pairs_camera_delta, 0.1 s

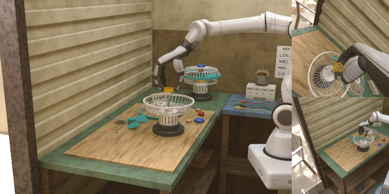R 103 -46 1731, 0 97 26, -98 -5 19, 40, tips 22 34 176, 31 95 178, 6 97 178, -18 90 173, -39 93 155. Camera 1490, 0 -96 -26

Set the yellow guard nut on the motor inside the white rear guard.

position x=+0 y=+0 z=+0 rotation rx=+0.4 ry=+0.0 rz=+0.0 grip=-15 thumb thumb_x=+2 thumb_y=+23 thumb_z=-6 index index_x=-2 index_y=-13 index_z=-3 middle middle_x=+0 middle_y=-8 middle_z=-2 ring ring_x=+0 ring_y=+0 ring_z=+0 little little_x=+0 little_y=+1 little_z=+0
